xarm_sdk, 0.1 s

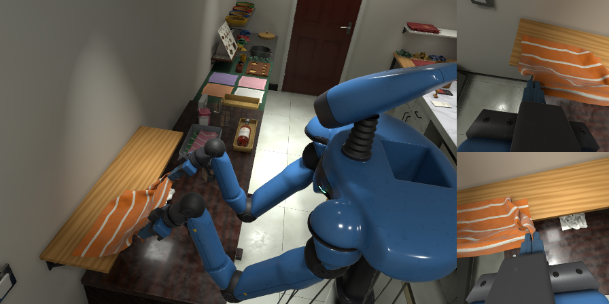R 602 -180 398, 70 0 -71, -1 -100 0, 5. L 606 113 394, 70 -2 -72, -2 -100 0, 2. Base. Camera 282 816 1247, 9 -82 -57, -98 -16 7
right.set_servo_cartesian([601.5, -179.5, 397.5, -179.9, -44.6, -0.5])
right.set_gripper_position(46)
left.set_servo_cartesian([605.5, 113.2, 394.3, 179.8, -44.2, -1.2])
left.set_gripper_position(21)
base.move(0.0, 0.0, 0.0)

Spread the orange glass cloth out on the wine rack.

right.set_servo_cartesian([581.6, -180.9, 388.1, -179.6, -45.2, -0.7])
right.set_gripper_position(25)
left.set_servo_cartesian([586.0, 112.6, 384.8, 180.1, -44.8, -0.9])
left.set_gripper_position(24)
base.move(0.1, 0.1, 0.0)
